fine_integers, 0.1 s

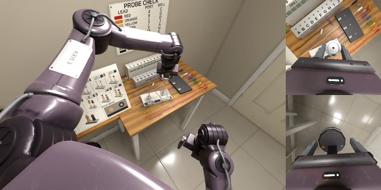R 371 -57 90, 0 0 -100, 0 -100 0, 110. L 675 239 188, 42 17 -89, 36 -93 0, 50. Base. Head 33 49. Camera 121 44 677, 54 36 -76, 55 -84 0
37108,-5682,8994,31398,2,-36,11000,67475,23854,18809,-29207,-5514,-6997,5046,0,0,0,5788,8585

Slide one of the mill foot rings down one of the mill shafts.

37092,-5691,9005,31405,2,-39,11000,67488,23828,18412,-29207,-5512,-7023,4244,-6,-10,-1,5782,8587
